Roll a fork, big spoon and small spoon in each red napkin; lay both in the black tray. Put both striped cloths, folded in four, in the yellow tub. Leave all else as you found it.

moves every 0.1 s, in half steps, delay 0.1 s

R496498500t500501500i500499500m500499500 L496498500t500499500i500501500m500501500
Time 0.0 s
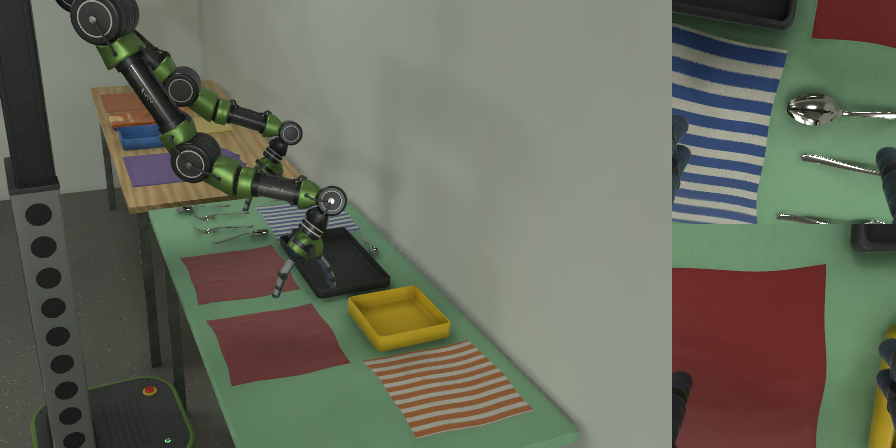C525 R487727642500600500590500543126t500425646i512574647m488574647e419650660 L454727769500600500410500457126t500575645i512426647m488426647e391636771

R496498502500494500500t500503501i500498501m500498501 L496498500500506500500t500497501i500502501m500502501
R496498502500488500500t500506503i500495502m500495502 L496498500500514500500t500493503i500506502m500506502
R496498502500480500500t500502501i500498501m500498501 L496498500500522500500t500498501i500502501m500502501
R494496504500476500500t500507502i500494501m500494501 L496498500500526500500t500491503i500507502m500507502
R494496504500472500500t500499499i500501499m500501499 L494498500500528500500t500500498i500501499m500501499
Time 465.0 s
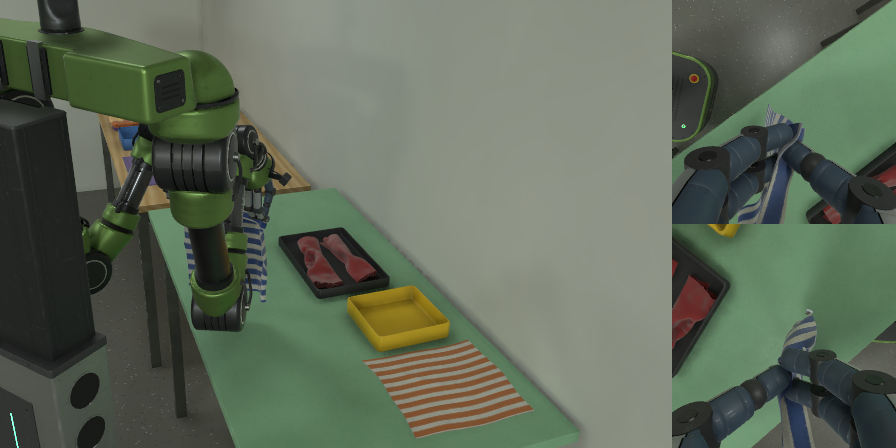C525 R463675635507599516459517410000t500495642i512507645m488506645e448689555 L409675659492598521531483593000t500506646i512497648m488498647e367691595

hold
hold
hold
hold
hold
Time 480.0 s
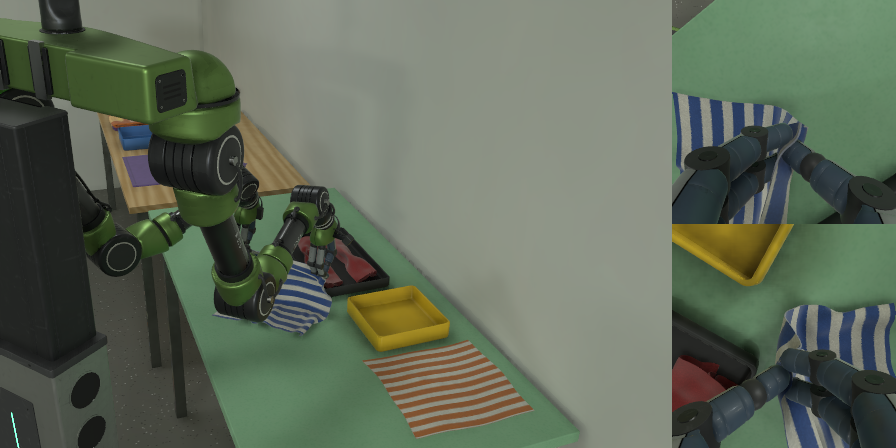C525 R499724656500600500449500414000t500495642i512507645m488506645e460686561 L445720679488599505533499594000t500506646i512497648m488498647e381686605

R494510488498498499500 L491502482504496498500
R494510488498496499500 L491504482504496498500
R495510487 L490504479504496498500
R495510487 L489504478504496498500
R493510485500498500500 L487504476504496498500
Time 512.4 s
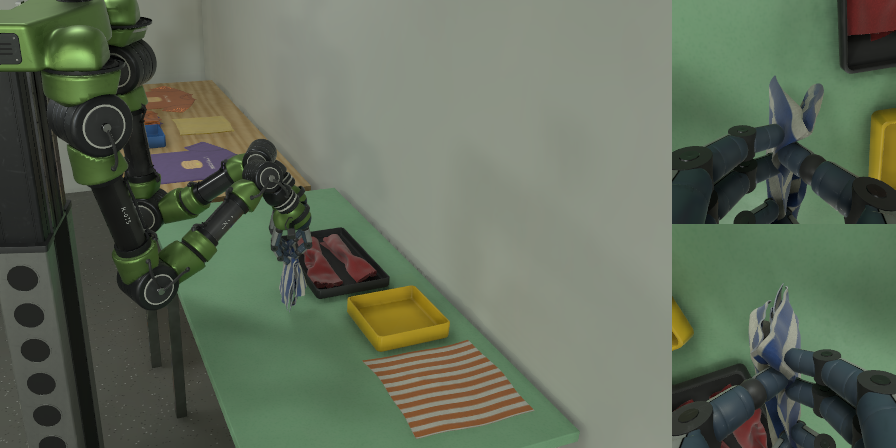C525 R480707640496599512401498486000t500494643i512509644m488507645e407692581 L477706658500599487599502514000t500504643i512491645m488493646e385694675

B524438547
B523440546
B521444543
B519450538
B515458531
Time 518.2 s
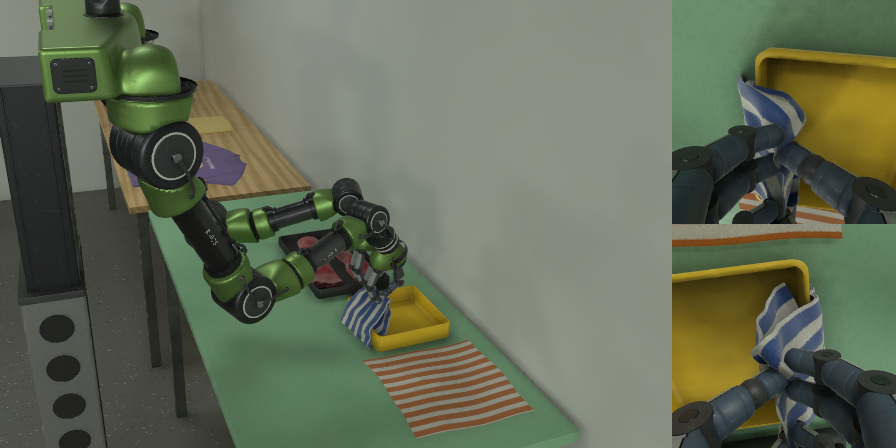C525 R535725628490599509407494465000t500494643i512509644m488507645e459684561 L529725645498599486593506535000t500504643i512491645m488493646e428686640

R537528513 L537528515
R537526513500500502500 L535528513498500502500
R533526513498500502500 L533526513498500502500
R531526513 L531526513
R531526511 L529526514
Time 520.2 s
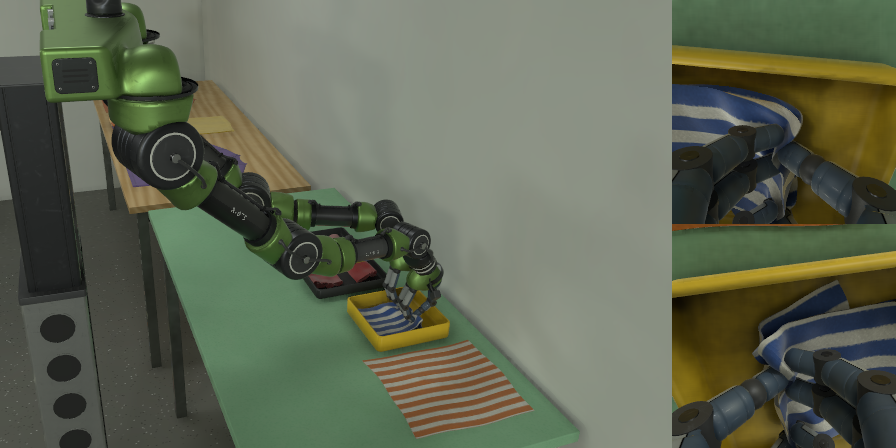C525 R556742636484598508407488465000t500495643i512509644m488507645e481666574 L550742653493599484593512535000t500504643i512491645m488493646e452669645

hold
hold
R500500500 L498500500
R500502500 L500502500
R502504500 L502506500500500498500
R502506498500500498500 L504508500
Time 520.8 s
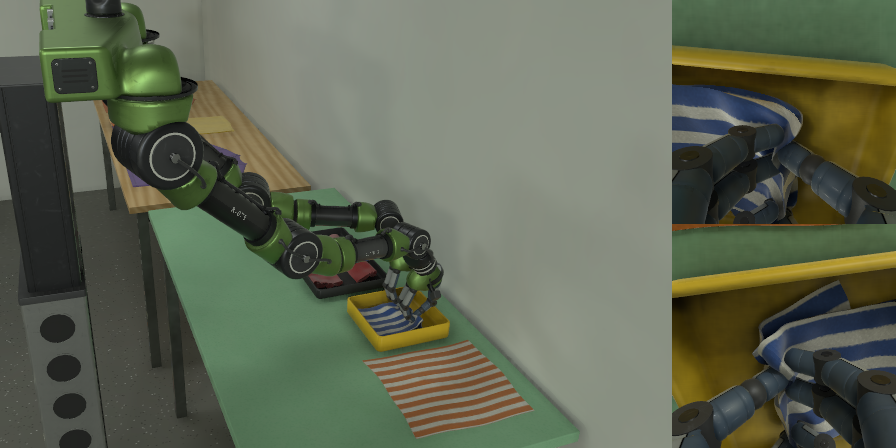C525 R556743636485599508407488465000t500495643i512509644m488507645e481666575 L550743653493599484593512535000t500504643i512491645m488493646e452669645

R506508499 L506508499500500496500
R506508499500500496500 L506508499502500496500
R508508501 L508508501
R508508501502500496500 L508508501502500496500
R508508501502500496500 L508508501502500496500
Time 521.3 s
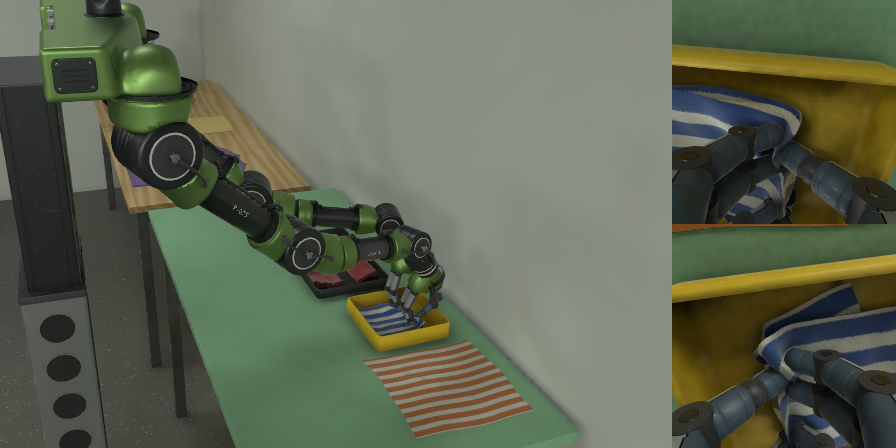C525 R558745636486599507407489465000t500495643i512509644m488507645e482664576 L551745654495599485593510535000t500504643i512491645m488493646e454668645

R510506501501500494500 L508506501501500494500
R510504501501500494500 L508506501501500494500
R510504501503500494500 L510504503503500494500
R510502501503502494500 L510504503503500494500
R508502501503502494500 L510502503
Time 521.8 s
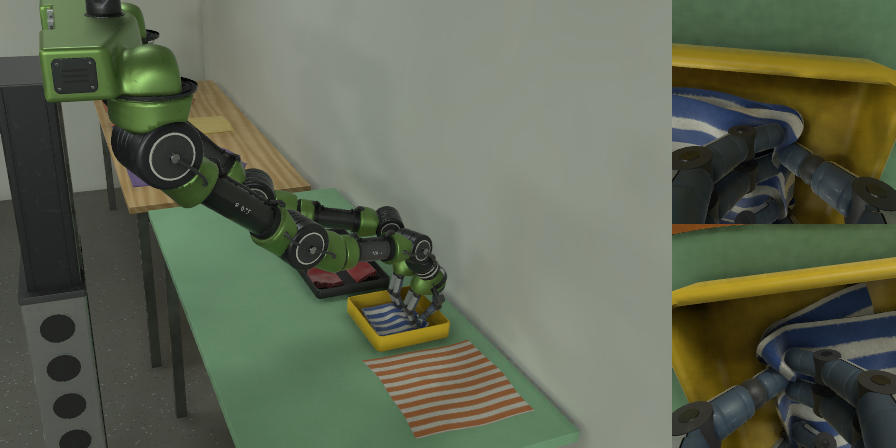C525 R560746637489599508407493465000t500495643i512509644m488507645e484662577 L554746654498599486593507535000t500505643i512491645m488493646e455667645

R508500501 L508500503501500494500
R504500502502500496500 L504500502
hold
hold
hold
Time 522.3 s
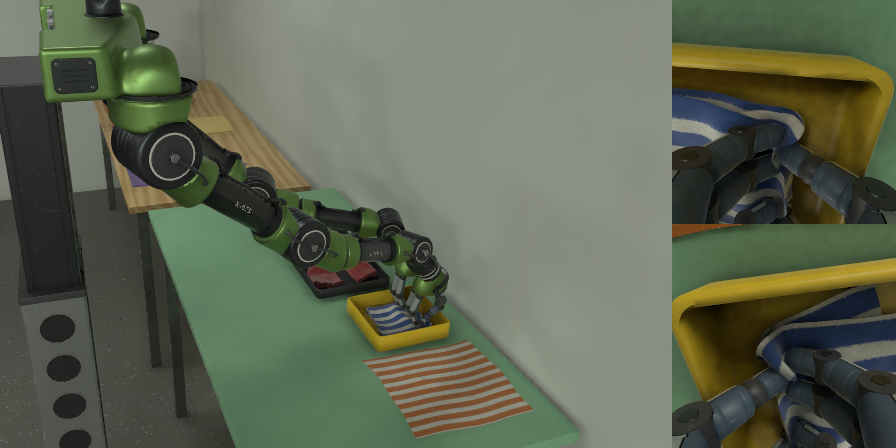C525 R562747638492599510406496465000t500495643i512509644m488507645e485661577 L556747655501599487594504535000t500505643i512491645m488493646e456666645

hold
hold
R498498496
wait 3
R498496496t500509496m500493497
R498494496t500502499i500498499m500498499
R496490496t500492502i500504501m500506501
R496488498t500489503i500506502m500508502
R496484498t500487503i500508502m500510502
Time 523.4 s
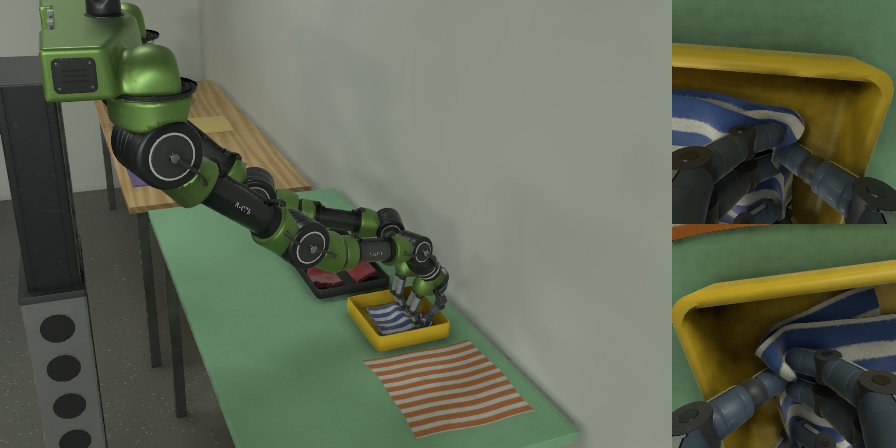C525 R563746638492599510406496465000t500493643i512510645m488508645e484662577 L556747655501599487594503535000t500505643i512491645m488493646e456666645

R498482500m500506501
R498484498t500494501i500503501
Rt500496500i500501500
Rt500499500
Rt500501500
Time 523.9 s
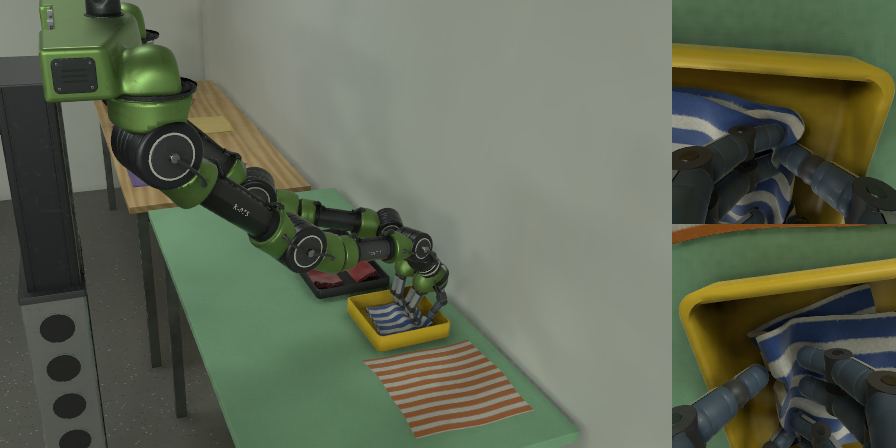C525 R562744638493599510406497465020t500480646i512517647m488517646e483663576 L556747655501599487594503535000t500505643i512491645m488493646e456666645

Rt500502500
hold
R498494498
R498486498
R498480496498500502500t500499500i500501500m500501500
R495476494498500504500
R495472492498500504500t500497500i500503500m500502500
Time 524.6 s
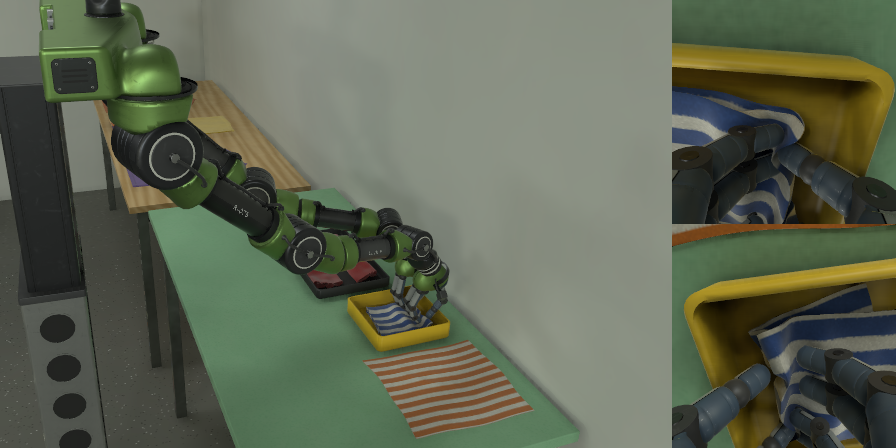C525 R562743637492599510406496465019t500481646i512518647m488518646e483664575 L556747655501599487594504535000t500505643i512491645m488493646e456666645

R495472490499500506500t500498500i500502500m500502500
R495472488499498506500t500497500i500503500m500503500
R493474489497498506500m500503500
R491474485495498508500t500495500i500505500m500505500
R488476481493500511500
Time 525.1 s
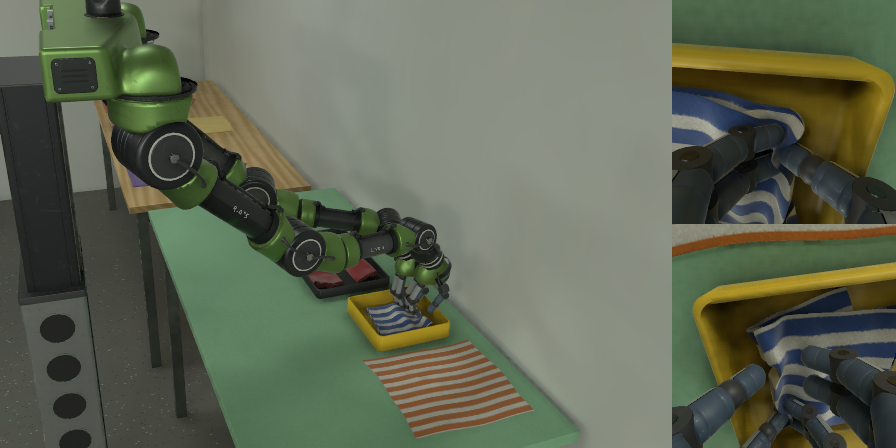C525 R562738636489599509407492465026t500478646i512521647m488521647e483665574 L556747655501599487594503535000t500505643i512491645m488493646e456666645

R486476475491500515500t500493500i500507500m500507500
R483476471487498517500i500506500m500506500
R479478468486498519500t500494500i500507500m500507500
R477482466484498519500t500494500i500506500m500506500
R473486464484498519500t500493500i500507500m500507500
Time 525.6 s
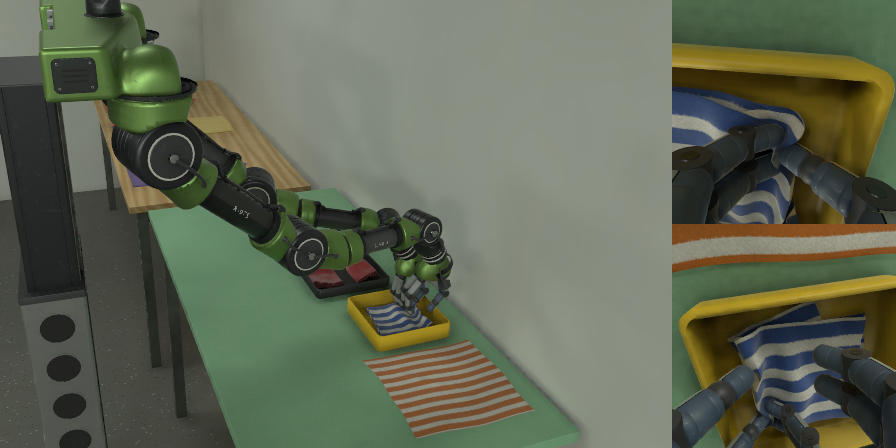C525 R559733631479598502408481465043t500470646i512529647m488529647e484664574 L556747655501599487594503535000t500505643i512491645m488493646e456666645

R471490468484496519500t500494500i500506500m500506500
R471494470485496517500t500494500i500506500m500506500
R472498474487496517500i500505500m500505500
R472502476487498515500t500495500i500505500m500505500
R472504478489498515500
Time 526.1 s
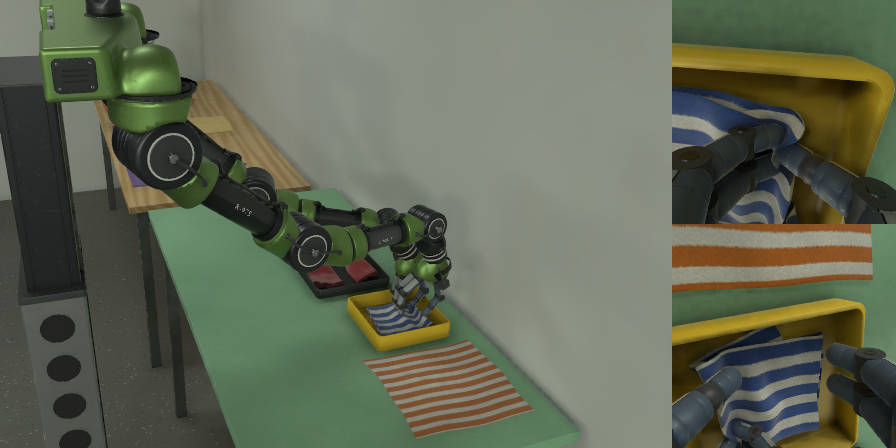C525 R554732625467594492412466466060t500461646i512538647m488538647e486662574 L556747655501599487594503535000t500505643i512491645m488493646e456666645

R472506478489498515500t500496500i500504500m500504500
R474508480491496513500
R476508482491496511500t500497500i500503500m500503500
R477510484493496511500
R477510488493498509500t500498500i500502500m500502500
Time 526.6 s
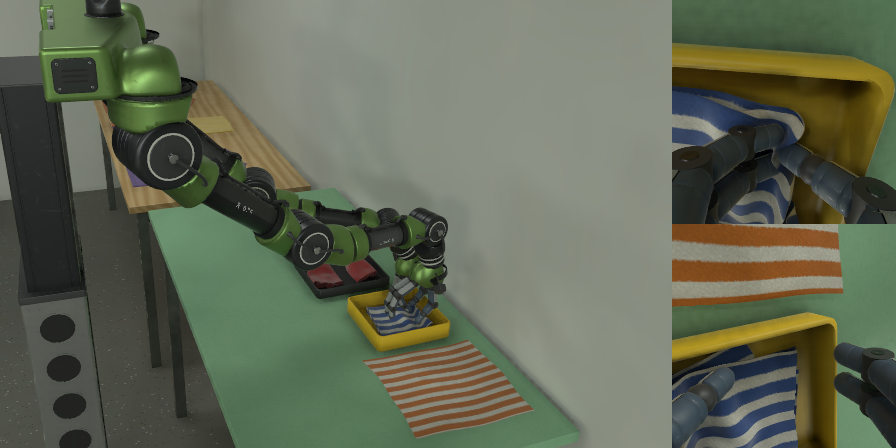C525 R549733621458590485417456467070t500456646i512543647m488543647e487661575 L556747655501599487594503535000t500505643i512491645m488493646e456666645

R477510488495498508500i500502500m500502500
R481508490
R487504493498500504500
R494502495498500502500
hold
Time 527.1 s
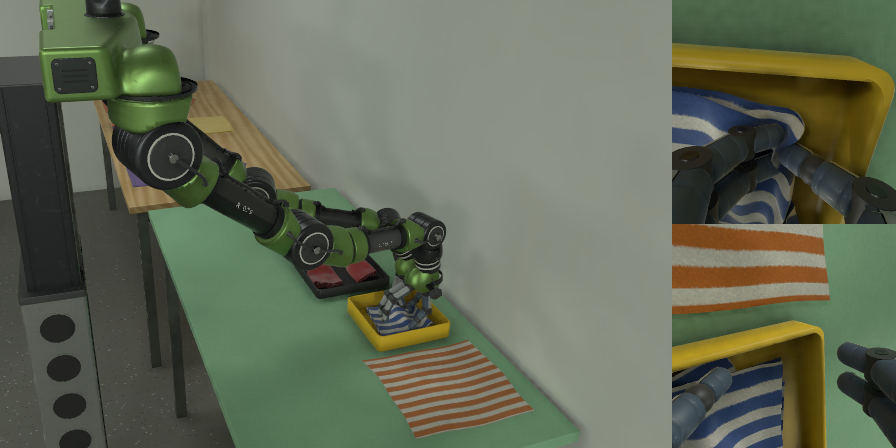C525 R545735619454587481420450467074t500454646i512545647m488545647e486661575 L556747655501599487594503535000t500505643i512491645m488493646e456666645

R498498498
hold
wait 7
R496500498
R496504498
R496508498
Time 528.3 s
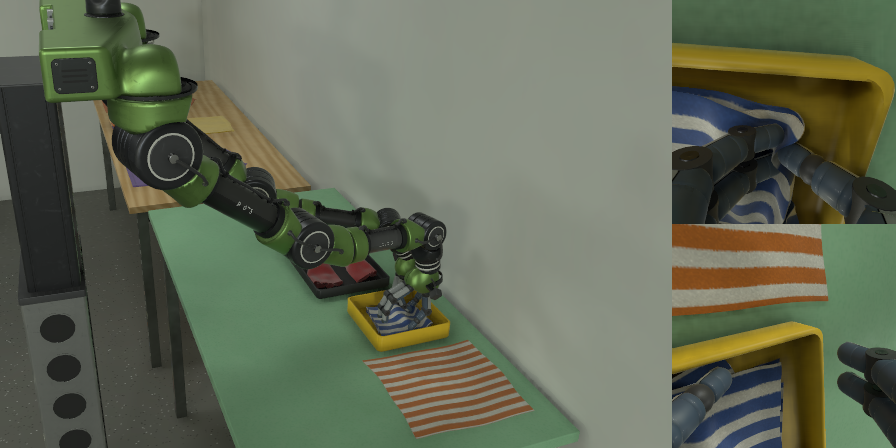C525 R545735619454586481420450468074t500454646i512545647m488545647e487660575 L556747655501599487594503535000t500505643i512491645m488493646e456666645

R496510500
R496510500
R496512500
R496514498
R496514498502500500500
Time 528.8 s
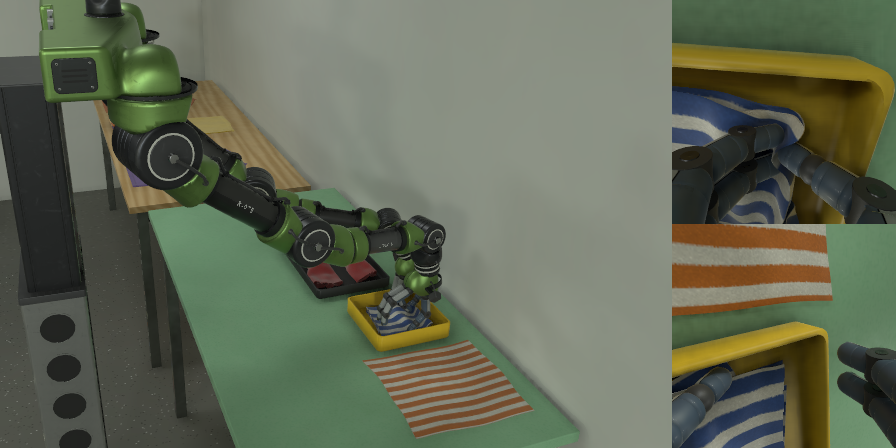C525 R545738619454586481420450468074t500454646i512545647m488545647e487660576 L556747655501599487594503535000t500505643i512491645m488493646e456666645

R496514498
R496514498
R494512499
R494512499
R494512501
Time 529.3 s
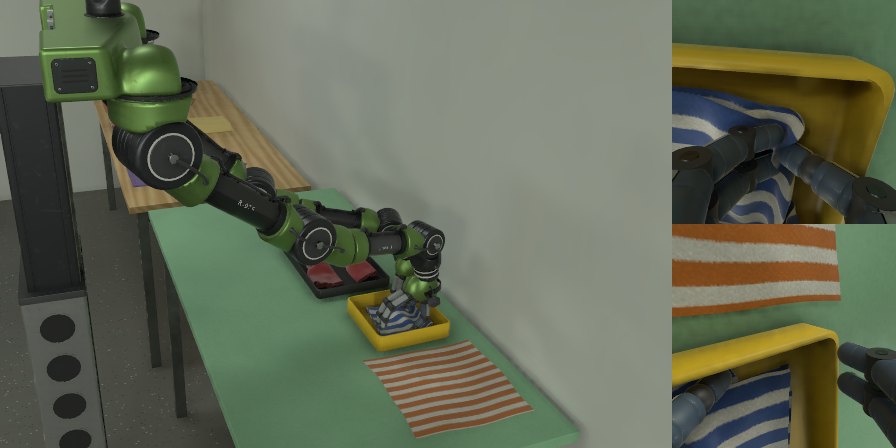C525 R544741619453586481420450467074t500454646i512545647m488545647e488659576 L556747655501599487594503535000t500505643i512491645m488493646e456666645

R496510500
R496498498
R496496496t500498500 L498498500
Rt500497500
Rt500497500
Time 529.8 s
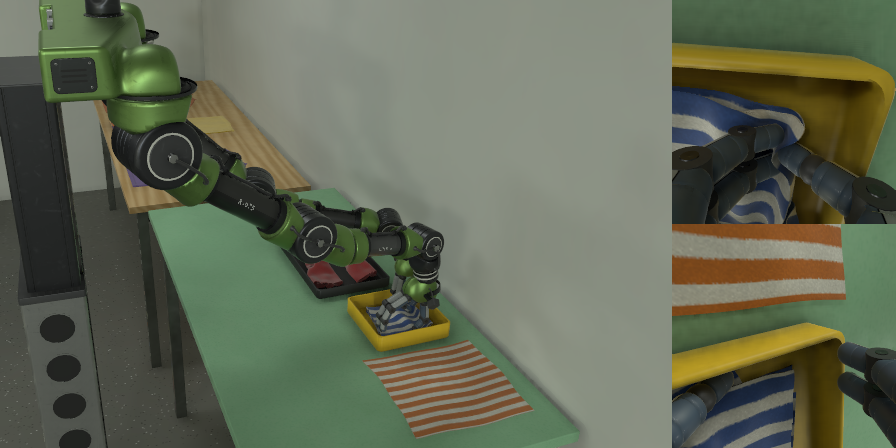C525 R544742619454587481420450467073t500455646i512545647m488545647e488658576 L556747655501599487594503535000t500505643i512491645m488493646e456666645

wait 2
Rt500497500
hold
Rt500498499
R494500497
R492500497
R490498495
R485498493
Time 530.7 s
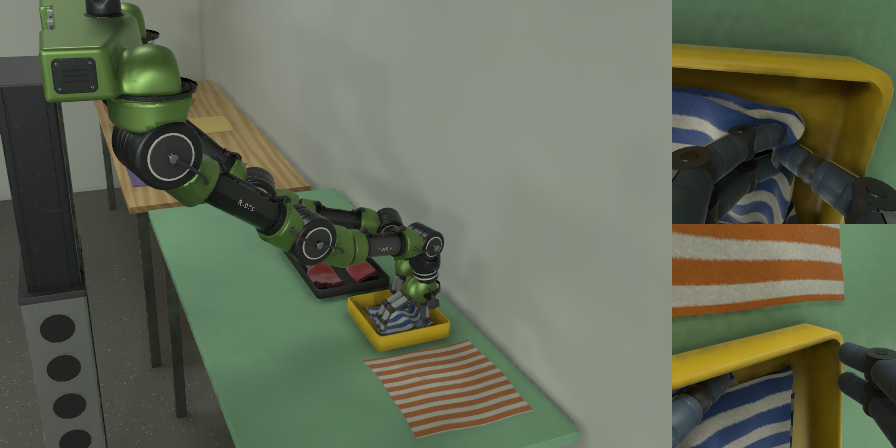C525 R544742619454587481420450467076t500453645i512545647m488545647e488659576 L556747655501599487594503535000t500505643i512491645m488493646e456666646

R481498492t500499501
R477498490
R475500490t500500501
R473500488
R471500488t500501500
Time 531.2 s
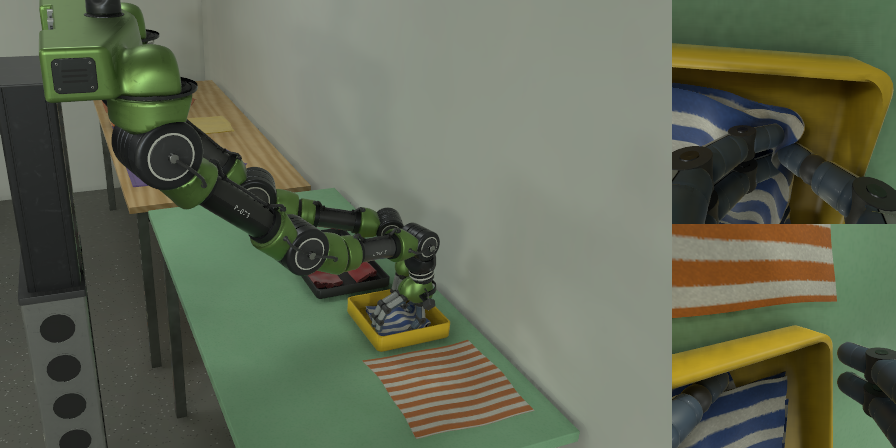C525 R541742618454587482420450467076t500452646i512545647m488545647e484664574 L556747655501599487594503535000t500505643i512491645m488493646e456666645

R471500488
R471500488
R473500488
R475498490
hold
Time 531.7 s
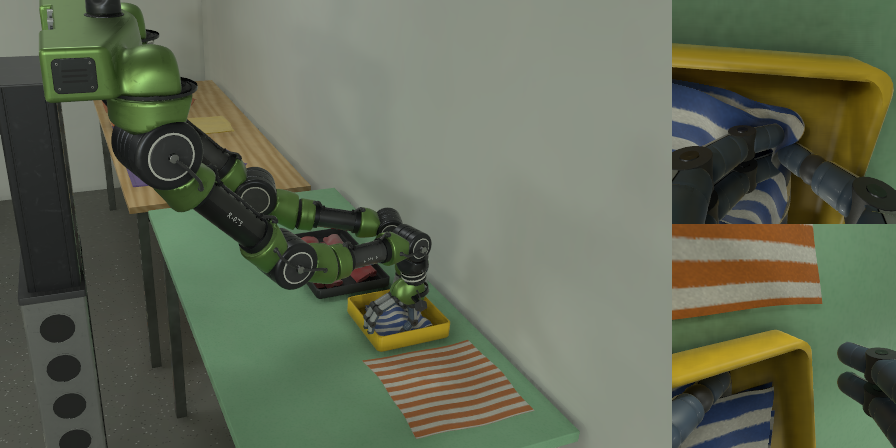C525 R536742616454587482420450467075t500453646i512545647m488545647e478670570 L556747655501599487594504535000t500505643i512491645m488493646e456666646

hold
hold
R496500498
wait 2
R496500500 L496498498
R496502502
R494502505
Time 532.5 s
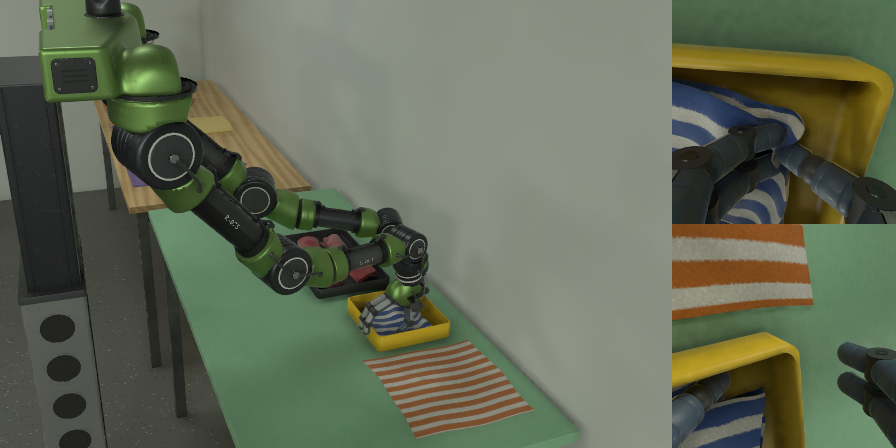C525 R534742615454587482420450467075t500453646i512545647m488545647e476672569 L556747655501599487594503535000t500505643i512491645m488493646e456666646

R494502505
R492500505
R490500505
R486500503
R484500503
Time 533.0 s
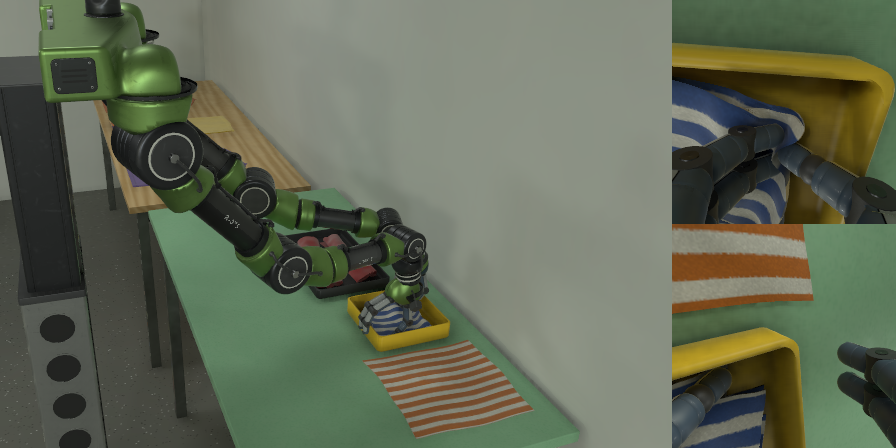C525 R534742616454587482420450467074t500454645i512545647m488545647e476672570 L556747655501599487594503535000t500505643i512491645m488493646e456666645

R482500502
R482500500
R482500498t500498500
R484500497
R484500497
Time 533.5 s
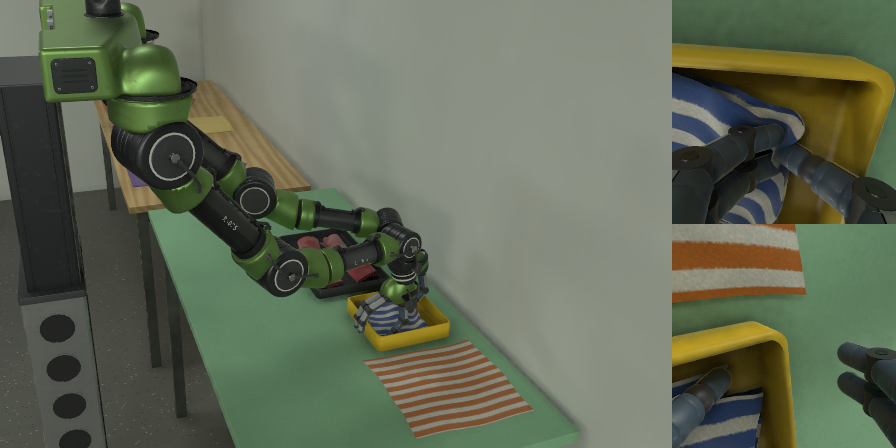C525 R531742617454587482420450467075t500454645i512545647m488545647e474674569 L556747655501599487594503535000t500505643i512491645m488493646e456666645

R486500497
R488500497
hold
hold
hold
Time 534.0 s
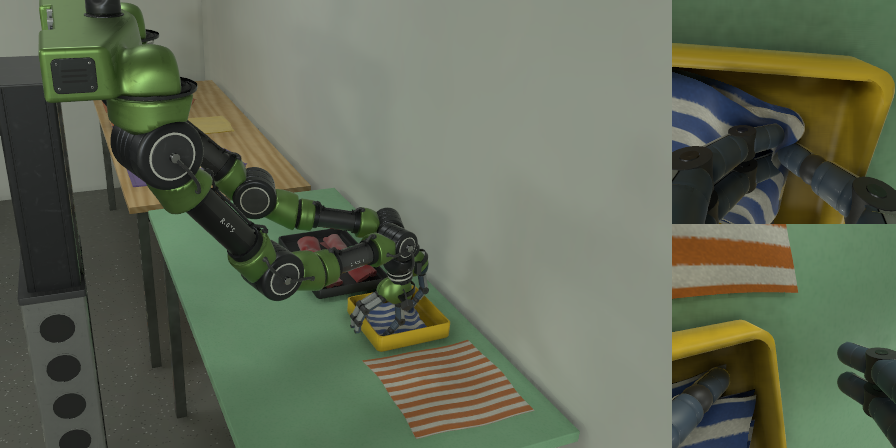C525 R529742617454587482420450467076t500453645i512545647m488545647e472675568 L556747655501599487594503535000t500505643i512491645m488493646e456666645

hold
R498486498
R498470498t500501500i500499500m500499500
R502460502502502498500
R510458505504504496500t500504500i500497500m500497500
R531462513511508487500t500504500i500497500m500497500
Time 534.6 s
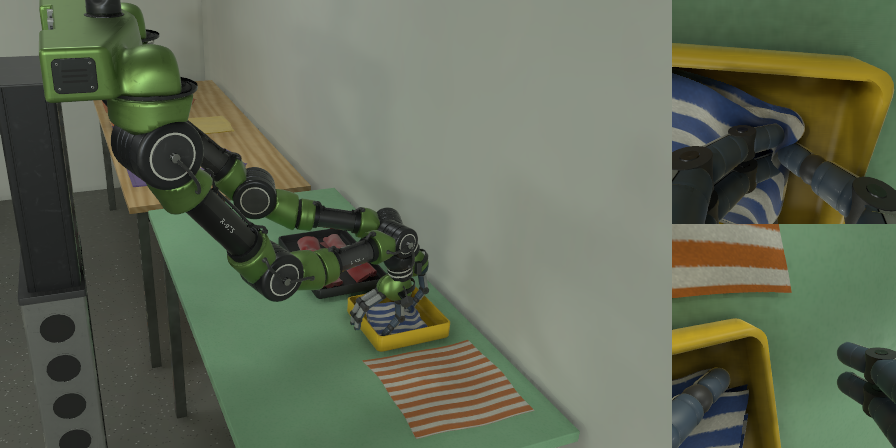C525 R529739617454587482420450467075t500453645i512545647m488545647e472676568 L556747655501599487594503535000t500505643i512491645m488493646e456666645

R552466522516512481500i500497500m500497500
R573472530522518472500t500503500
R581478535523520468500t500508500i500494500m500494500
R582486537523518466500t500501500i500499500m500499500
R574494538521516466500t500506500i500495500m500495500
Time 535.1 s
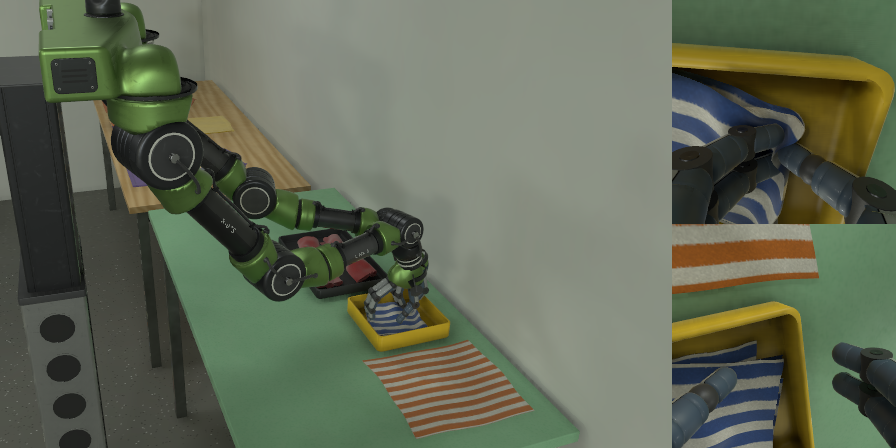C525 R539733621465593494411465470064t500459645i512541647m488541647e473675568 L556747655501599487594503535000t500505643i512491645m488493646e456666645

R565502536518512470500t500501500i500497500m500497500
R555506535514510473500t500505500i500497500m500497500
R547510532510508477500t500501500i500498500m500498500
R538512527508506479500
R526508518t500499500
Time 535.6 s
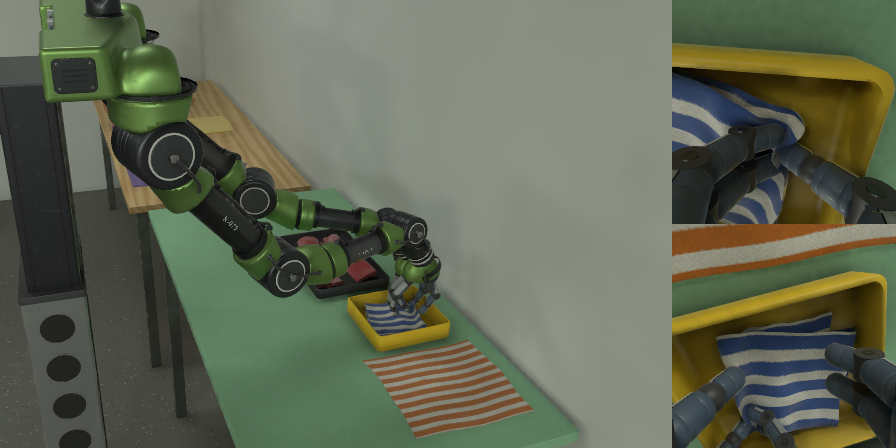C525 R553733629484598507404486476055t500464645i512537647m488537647e475673569 L556747655501599487594503535000t500505643i512491645m488493646e456666645

R513504509503502492500
R504500504
hold
hold
hold
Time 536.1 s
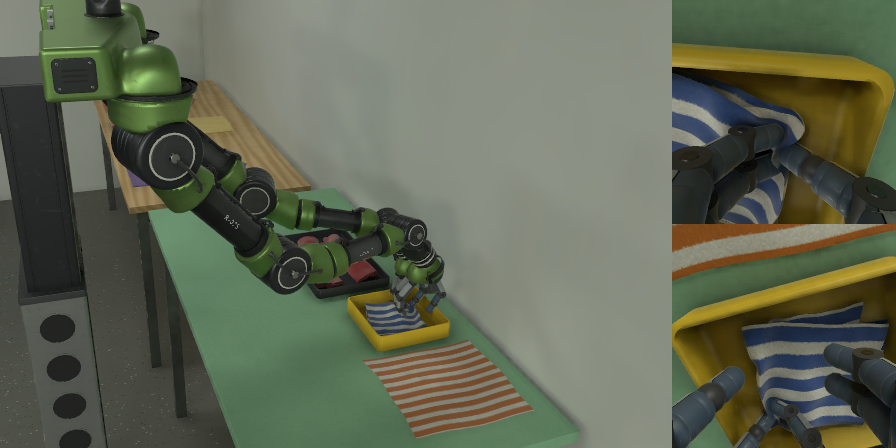C525 R557735631490599510403493477055t500463645i512536647m488536647e476672570 L556747655501599487594503535000t500505643i512491645m488493646e456666645

R498498498
Rt500504500i500496500m500496500
R500502500i500497499m500497499
R502504504500498500500t500503500i500497500m500497500
R506508505t500505500i500495500m500495500
R506508505500496500500t500505500
R506508505t500505500i500493500m500493500
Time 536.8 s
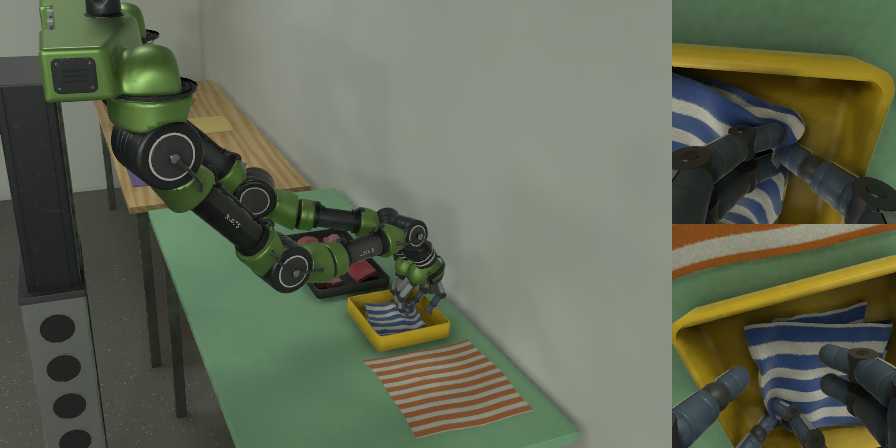C525 R558735632490599510403492476047t500468646i512532647m488532646e476672570 L556747655501599487594503535000t500505643i512491645m488493646e456666645

R506508505500496498500t500505500
R505510506t500505500i500495500m500495500
R505512506500496500500t500505500i500495500m500495500
R505512506t500504499i500497499m500497499
R505510506502496500500t500504500i500497500m500497500
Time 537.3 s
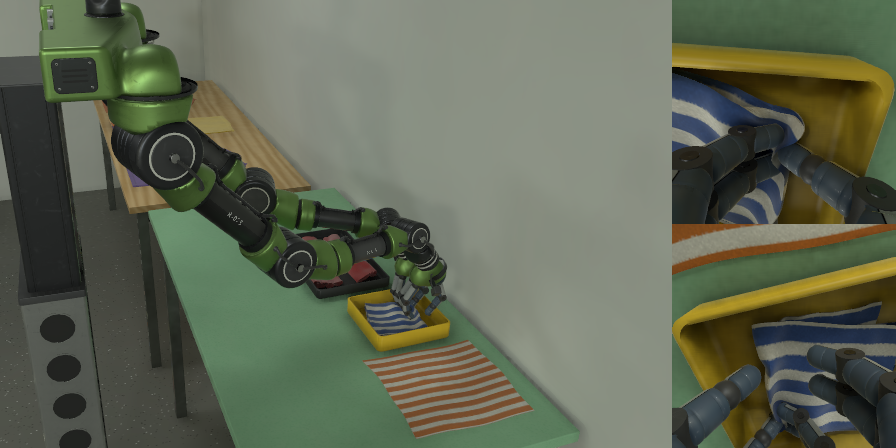C525 R559738633490599509404493474031t500476646i512524647m488524646e478669572 L556747655501599487594503535000t500505643i512491645m488493646e456666645

R504510504t500504499i500497500m500497500
R502512504t500509497i500493498m500493498
R502512502500498500500t500501500i500499500m500499500
R502512504t500503499i500497499m500497499
R502512502t500497502i500501501m500501501
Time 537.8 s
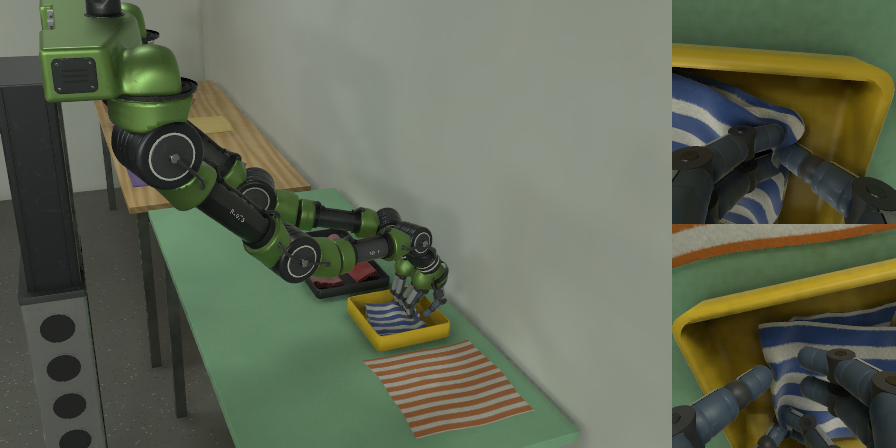C525 R560740634490599510404493472017t500483644i512518645m488518645e480667573 L556747655501599487594503535000t500505643i512491645m488493646e456666645

R502514502500498498500t500501500i500499500m500499500
R500514502t500506498i500496499m500496499
R500512500t500498501i500501501m500501501
hold
Rm500502501
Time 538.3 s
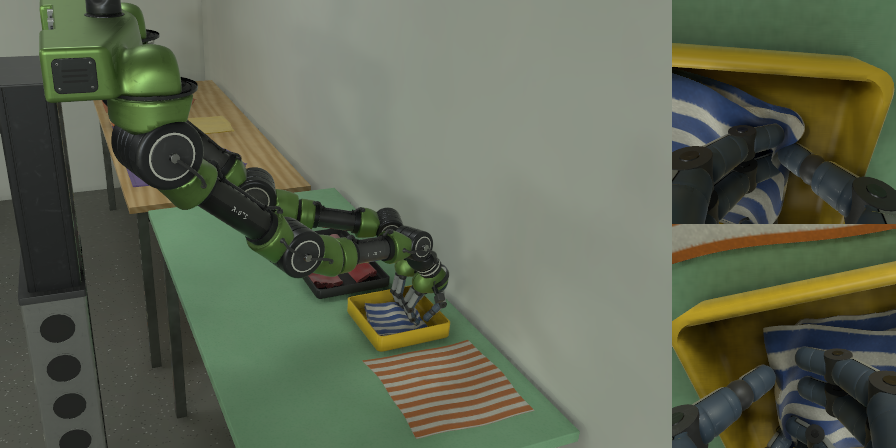C525 R561744635490599509404493471014t500485644i512516645m488516645e482665574 L556747655501599487594503535000t500505643i512491645m488493646e456666645

Ri500501500
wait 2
R496500498
R496502498
R496508498
R498510498500498502500
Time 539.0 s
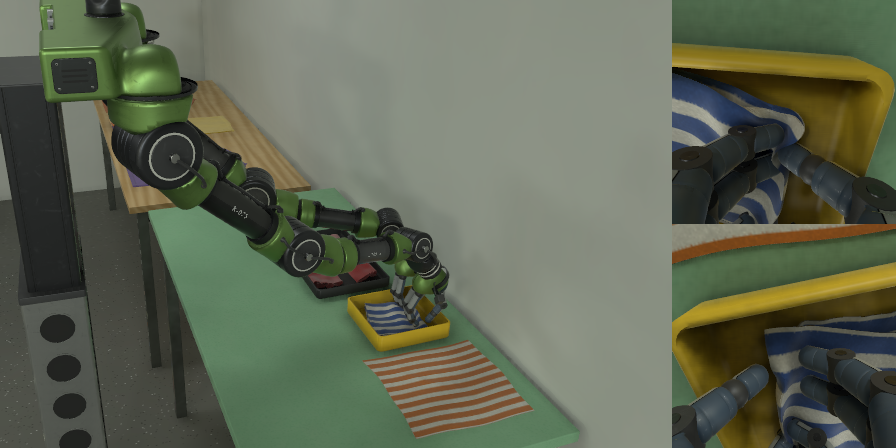C525 R561744635490599509404493471021t500480646i512519646m488518646e482665575 L556747655501599487594503535000t500505643i512491645m488493646e456666645

R498512500
R498510498
R496510498
R496506498
hold
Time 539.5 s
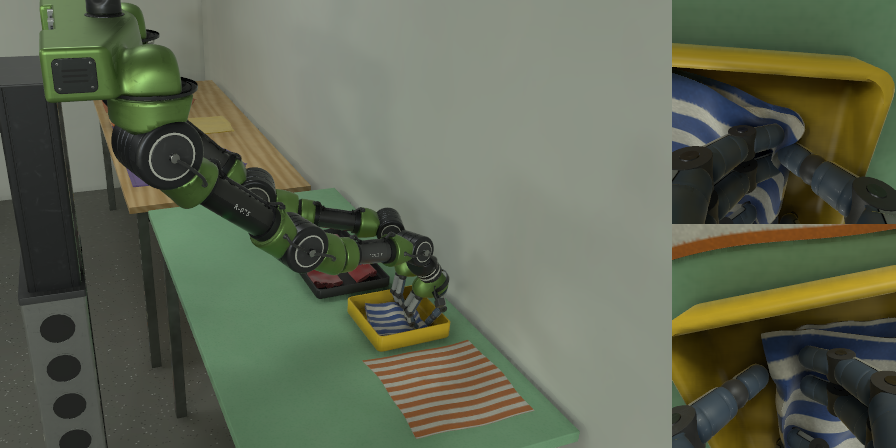C525 R561747635489599509405492470021t500480646i512519646m488518646e484663575 L556747655501599487594503535000t500505643i512491645m488493646e456666645

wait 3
Ri500500501
hold
R496502498
hold
Rt500499500i500501500
hold
Rt500501500i500499500
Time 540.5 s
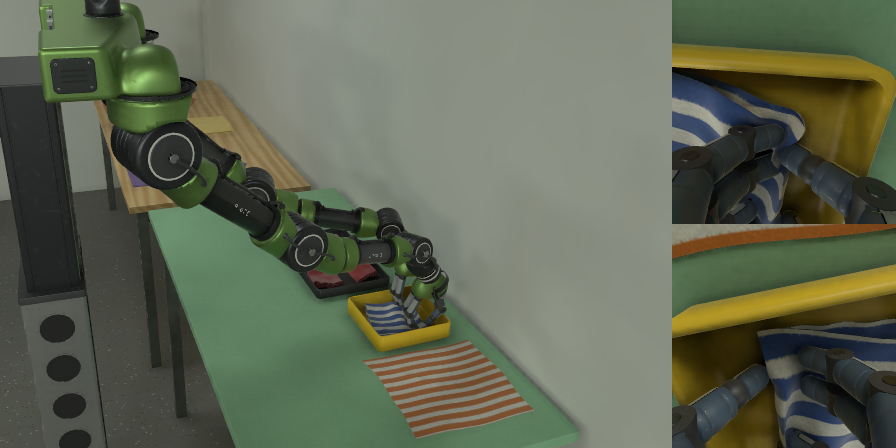C525 R561747635490599509405493470020t500481645i512518646m488518646e484663576 L556747655501599487594503535000t500505643i512491645m488493646e456666645

Rt500504498i500497499m500497499
R494500497t500508497i500494498m500494498
R494500497t500513495i500490497m500490497
R492500497t500512495i500490497m500490497
R492500497t500509497i500491498m500492498
Rt500506498m500494498
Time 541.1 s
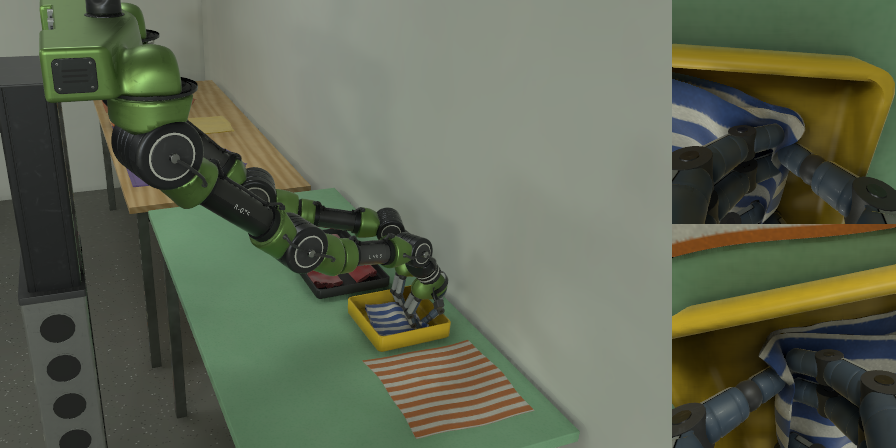C525 R561748635489599509405492470000t500493641i512509644m488509644e484663575 L556747655501599487594503535000t500505643i512491645m488493646e456666645

R494502497t500506498i500494498
R494502497t500507498i500494498m500494498
R492502497
R492502497i500493498m500493498
R492504497t500507497
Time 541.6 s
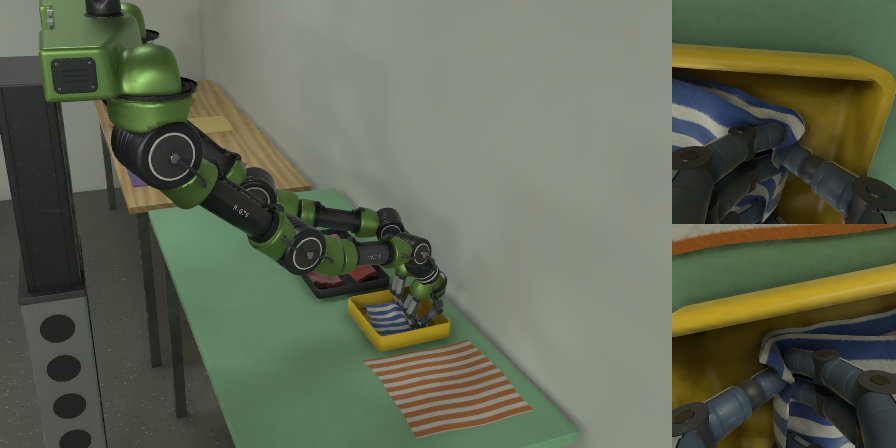C525 R560748635489599509405493470000t500493642i512508644m488509644e483664575 L556747655501599487594503535000t500505643i512491645m488493646e456666645

Rt500508497
Ri500493497m500492497
R496502496
Ri500492497
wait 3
R492488495502504498500t500509496 L494486497500508500500
R489474493502510496500 L488474495500514500500
R485460491501514494500 L481460492502518500500
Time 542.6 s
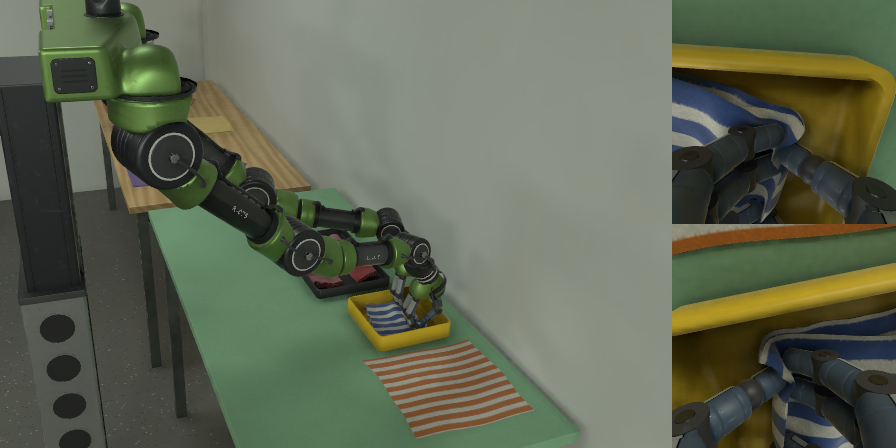C525 R560747635489599510405493471000t500493642i512508645m488509645e482665575 L556746655501599487594504535000t500505643i512491645m488493646e455666645

R481448490501514494500 L477452490502518500500
R477442488501508494500 L471446488
R473438486501502492500 L467442487500506498500
R467434485501496492500 L460436483500498496500
R460432483501492492500 L454432482501492492500
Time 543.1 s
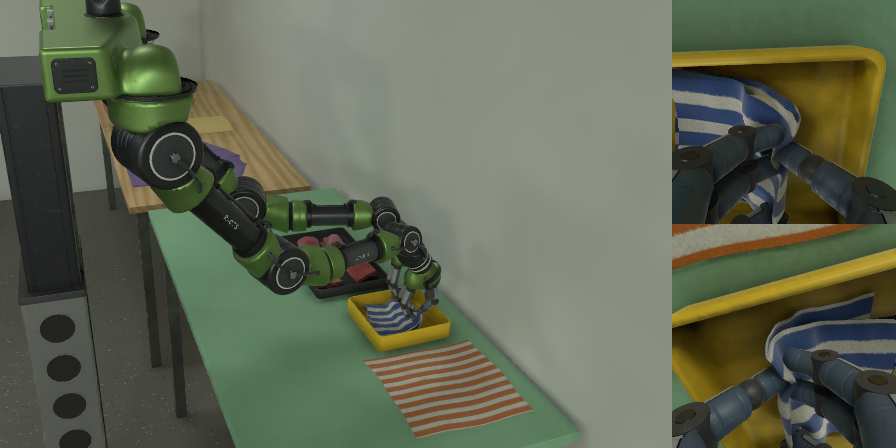C525 R556738633495599511403497477000t500493642i512508645m488509645e474674570 L552738653500599488597503525000t500505643i512491645m488493646e448673645

R454428482503490492500 L448428480503490490500
R452426480503488492500 L444426479503490490500
R450426480503490490500m500492497 L444426479503490490500
R452428480503492490500 L448428480503492490500
R454434482503494492500 L450432482503494490500
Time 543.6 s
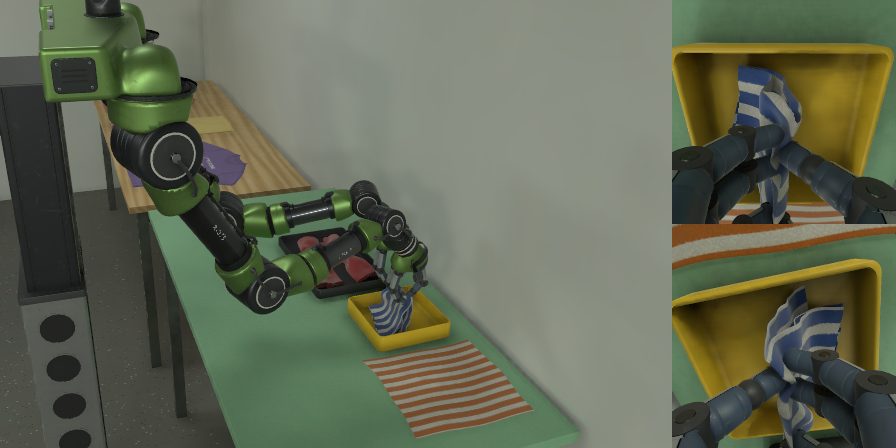C525 R548724630500599513404504471000t500493642i512508645m488509645e464681564 L542724649508599489595496531000t500504643i512491645m488493646e436682642

R458438482503494492500 L454436484503494492500
R463442485503496492500 L458444484503496492500
R465448485503496492500 L463450485503496494500
R467454487501498494500 L467454487503498494500
R471460488501498494500 L469460489503498494500
